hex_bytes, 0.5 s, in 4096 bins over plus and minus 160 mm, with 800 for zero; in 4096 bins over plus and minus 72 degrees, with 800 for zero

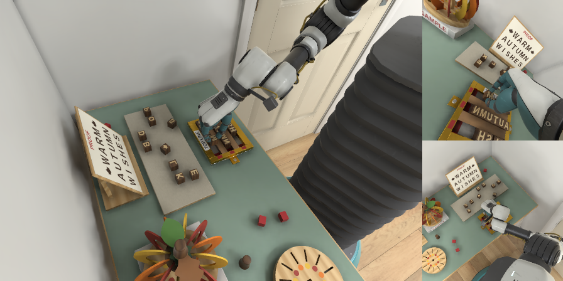R 48 541 452, 1 100 0, -89 1 -45, 7, tips 15 31 124, 16 61 125, 7 45 63, -10 43 56, -22 42 51. Base. Camera 597, 6 78 63, 100 -8 0

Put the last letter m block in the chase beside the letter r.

7FF7FE8A6800800800FFF800800800800800800800800800800800800800800800800800800
